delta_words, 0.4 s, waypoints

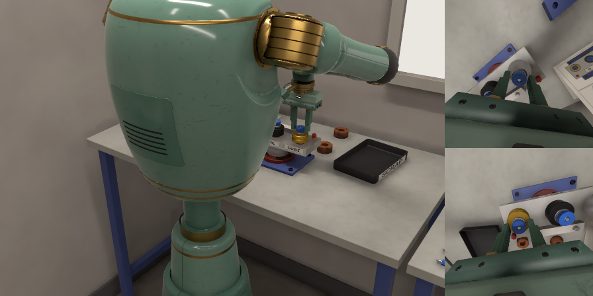R 225 650 1390, 0 100 0, -81 0 59, 36. L 85 650 1497, 0 100 0, -1 0 100, 36. Base. Camera 798, -1 46 89, 100 3 0

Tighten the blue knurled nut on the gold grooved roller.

R right 0 ccw 51 L up 1 ccw 51 B500500500
